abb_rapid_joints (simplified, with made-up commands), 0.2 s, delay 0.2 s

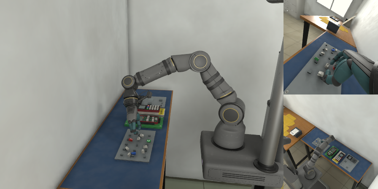R joints 15 31 26 86 27 73 -80, 453 143 34, -30 1 -95, 10 99 -2, 11, tips 14 23 91, 15 56 92, 6 37 62. Torso joints 399. Base. Camera 277 1026 538, 17 -92 -35, -98 -18 0
MoveAbsJ [15.0,31.0,25.7,86.4,27.1,73.2,-79.9], v10, fine, tool0;
g_MoveTo 10.7;
Set_thumb [14.4,23.1,90.6];
Set_index [14.8,56.1,91.9];
Set_middle [5.6,36.8,62.3];
Set_torso [399.4];
Set_base [0.0,0.0,0.0];

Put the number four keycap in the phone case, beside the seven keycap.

MoveAbsJ [13.5,32.8,26.3,86.9,28.1,68.6,-79.9], v40, fine, tool0;
Set_thumb [14.5,22.9,90.7];
Set_index [14.8,56.1,91.8];
Set_middle [5.7,36.9,62.1];
